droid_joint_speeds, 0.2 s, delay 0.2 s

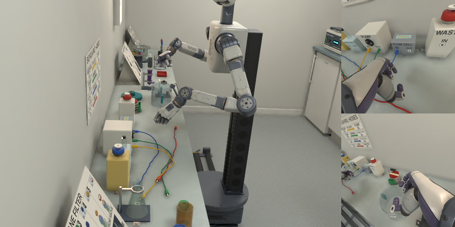R joints -22 45 24 127 90 -67 17, 380 -262 248, -12 70 -71, 98 17 0, 21, tips 17 22 106, 17 72 108, 6 43 74, -10 40 66, -22 39 60. L joints -21 40 -6 126 15 -62 71, 407 280 78, 13 -38 -91, -84 -53 10, 21, tips 17 -22 106, 17 -73 107, 7 -44 74, -10 -41 65, -21 -40 59. Torso joints 781. Base. Camera 508 2150 870, -7 -93 -37, -100 6 6

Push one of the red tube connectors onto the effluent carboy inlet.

[0.00, 0.00, 0.00, 0.00, 0.00, 0.00, 0.00, 0.78, 0.000, 0.000, 0.000, 0.000, 0.000, 0.000, 0.000, 0.000, 0.000, 0.000, 0.000, 0.000, 0.000, 0.000, 0.000, -0.36, 0.58, -0.16, -0.02, 0.40, 0.93, -0.66, 0.78, 0.000, 0.000, 0.000, 0.000, 0.000, 0.000, 0.000, 0.000, 0.000, 0.000, 0.000, 0.000, 0.000, 0.000, 0.000, 0.000, 0.000, 0.000, 0.00]
